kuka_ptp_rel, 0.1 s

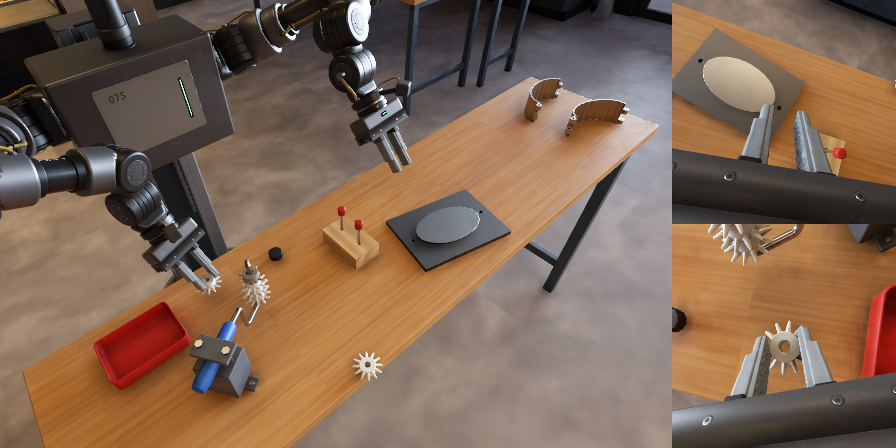R joints 110 17 -116 138 -65 -35 6, 467 -107 57, 52 21 -83, 37 -93 0, 29. L joints 127 44 -115 116 -70 -14 -15, 601 318 206, 62 7 -78, 10 -99 0, 22. Torso joints 675. Camera 1062 -208 747, -55 42 -72, 64 77 -5

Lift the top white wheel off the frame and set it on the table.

R: PTP_REL {A1 -0.86, A2 0.11, A3 -0.26, A4 -0.31, A5 0.10, A6 -0.81, A7 -0.51}
R: GRIP(18.8)
